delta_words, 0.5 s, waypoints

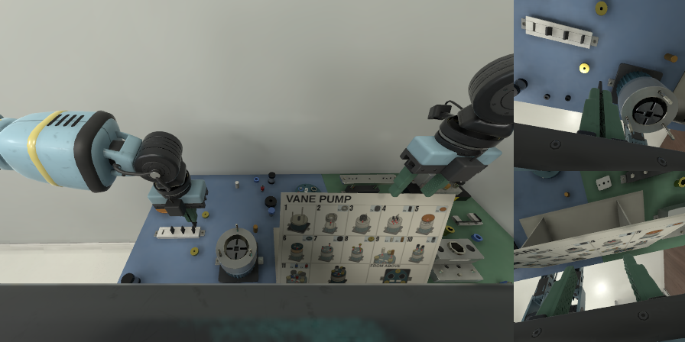R 324 302 238, 0 100 0, 100 0 0, 59. L -171 428 249, 1 100 0, 100 -1 1, 2. Base. Head 0 46. Camera 622, 0 72 70, 100 0 0

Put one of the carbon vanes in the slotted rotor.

R up 1 L right 108 up 7 near 31 tipaway 0 close 2 B500500500
